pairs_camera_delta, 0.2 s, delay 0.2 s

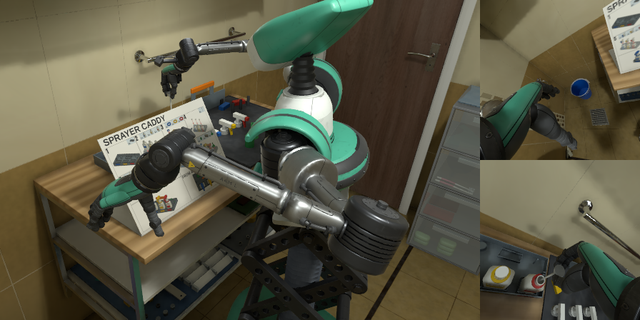R -256 -243 1464, -8 82 57, -60 -49 63, 13, tips 15 33 124, 24 61 125, 6 61 124, -10 43 56, -22 42 51. L -211 125 771, -3 86 52, 96 17 -22, 96, tips 15 12 123, 21 -106 124, 4 -106 125, -12 -107 122, -28 -104 102. Base. Camera 797, 4 -85 -52

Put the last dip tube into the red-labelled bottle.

R: position x=-2 y=+38 z=+23 grip=-13 thumb thumb_x=+0 thumb_y=+10 thumb_z=-3 index index_x=-1 index_y=-7 index_z=-2 middle middle_x=+0 middle_y=-5 middle_z=-2 ring ring_x=+0 ring_y=-1 ring_z=+0 little little_x=+0 little_y=+0 little_z=+0
